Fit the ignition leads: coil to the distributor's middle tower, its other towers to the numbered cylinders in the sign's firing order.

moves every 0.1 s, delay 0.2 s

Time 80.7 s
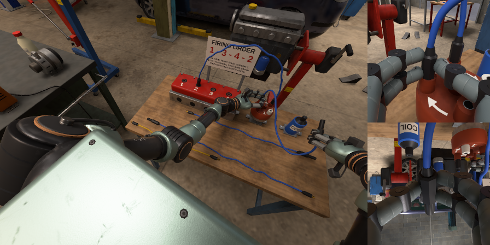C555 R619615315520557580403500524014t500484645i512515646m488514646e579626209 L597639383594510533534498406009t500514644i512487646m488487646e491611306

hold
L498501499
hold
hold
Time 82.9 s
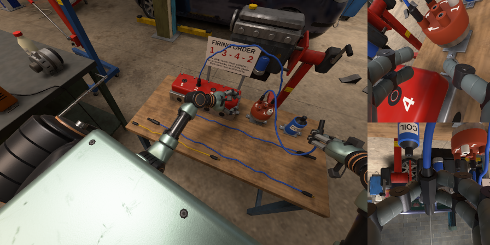C555 R619615315520557580403500524014t500484645i512515646m488514646e579626209 L559636371585543530496562422032t500525646i512476647m488476646e467627290

L445501484515504526500
L450499485512503523500
L460497488509502518500
L470497490506502513500
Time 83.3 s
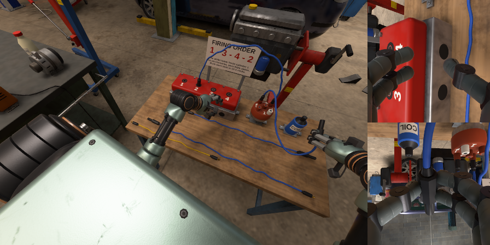C555 R619615315520557580403500524014t500484645i512515646m488514646e579626209 L536637365566564538465572439032t500525646i512476647m488476646e456630284

L481497493503501508500
L487498495502501505500
hold
L498499499
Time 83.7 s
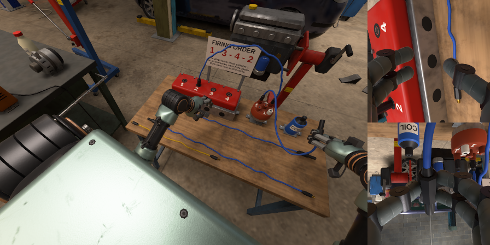C555 R620615315520557580403500524014t500484645i512515646m488514646e579626209 L524637362556572542452569446032t500525646i512476647m488476646e450631281

hold
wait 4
L500500500
hold
hold
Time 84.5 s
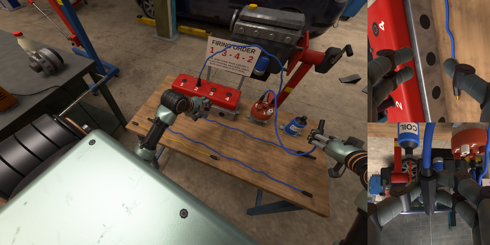C555 R619615315520557580403500524014t500484645i512515646m488514646e579626209 L524637362555572542451569446032t500525646i512476647m488476646e448631281

hold
B499503504
B495513514
B489528528
B482542542
